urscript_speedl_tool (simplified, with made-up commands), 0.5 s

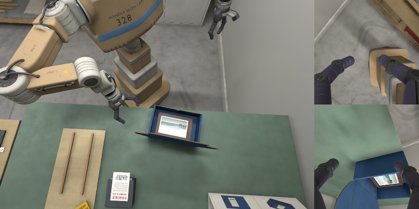R -127 712 176, 33 91 -27, 59 2 80, 91, tips 0 -55 146, 0 53 147. L 312 647 587, 11 98 -18, -75 -3 -66, 39, tips 0 28 146, 0 -28 146. Base. Camera 824, 0 96 29, 100 -1 0

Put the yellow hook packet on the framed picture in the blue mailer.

right: speedl(in_tool([0.128, -0.209, -0.044, 0.19, -0.06, 0.39]), a=5)
right: rq_move(79)
right: set_thumb([0.000, 0.004, -0.001])
right: set_index([0.000, -0.002, 0.000])
left: speedl(in_tool([0.000, 0.001, 0.000, 0.00, 0.00, 0.00]), a=5)
left: rq_move(175)
left: set_thumb([0.000, 0.000, 0.000])
left: set_index([0.000, 0.000, 0.000])
set_base([0.000, 0.000, 0.000])
